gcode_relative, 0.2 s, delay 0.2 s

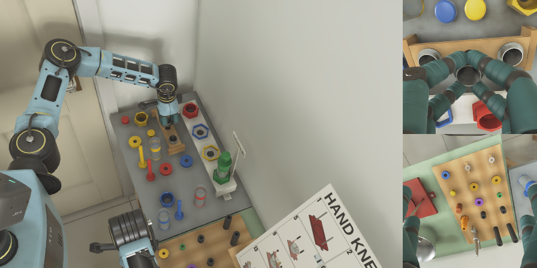R 284 29 282, 0 0 -100, 0 100 0, 112, tips 19 -66 131, 19 66 131, -19 66 131, -19 -66 131. L 374 548 84, 0 0 -100, -22 98 0, 0, tips 20 4 131, 19 -10 131, -19 -12 131, -19 9 131. Base. Camera 359 -248 1308, 9 51 -85, 100 -8 5

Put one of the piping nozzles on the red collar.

T2 G91 G1 X28.8 Y18.9 Z29.0 A0.0 B-0.2 C1.7 S0.0
